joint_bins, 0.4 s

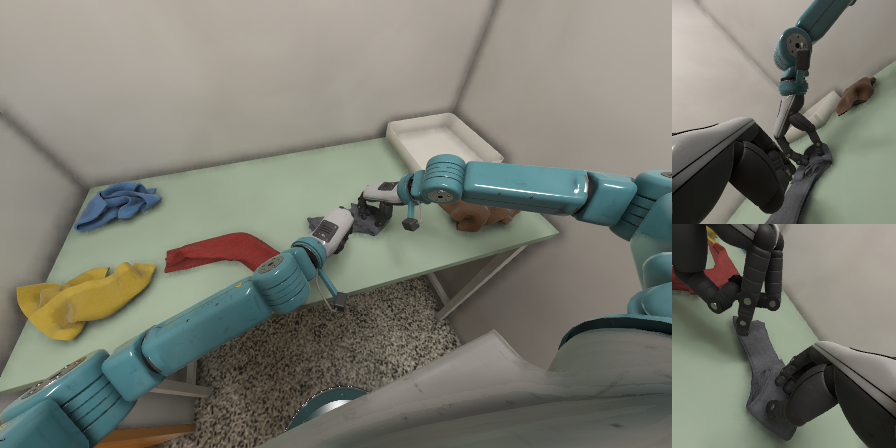R joints 55 68 -66 118 48 -44 31, 485 -260 828, 6 3 -100, 89 45 7, 22, tips 15 28 125, 21 66 126, 4 65 125. L joints 51 10 -78 104 -7 -44 53, 444 -174 871, 37 -45 -81, -52 62 -59, 0, tips 21 -44 80, 17 -47 124, 6 -44 75. Torso joints 258. Base. Head -22 52. Camera 158 -28 1305, 57 -23 -79, -38 -93 0

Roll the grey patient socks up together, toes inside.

128 128 128 128 128 128 128 17 128 134 128 128 119 128 128 121 128 128 128 128 128 128 128 128 0 128 128 128 128 128 128 128 128 128 128 128 128 128 128 128
